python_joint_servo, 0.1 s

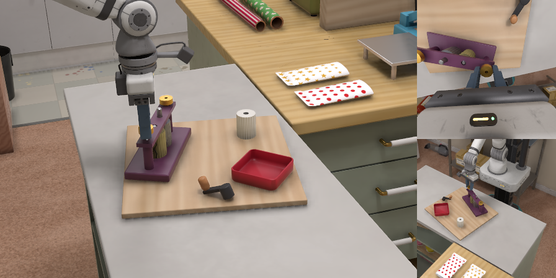R joints -4 14 108 0 58 -163, 526 32 119, 1 0 -100, -22 -98 0, 28. Torso joints 416. Camera 299 -1129 708, 26 85 -47, 95 -31 -4
arm.servo_j([-0.070, 0.239, 1.889, -0.003, 1.007, -2.847])
arm.gripper.move(0.028)
torso.move(0.416)

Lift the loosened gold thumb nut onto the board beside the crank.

arm.servo_j([-0.063, 0.232, 1.875, -0.004, 1.027, -2.741])
arm.gripper.move(0.022)
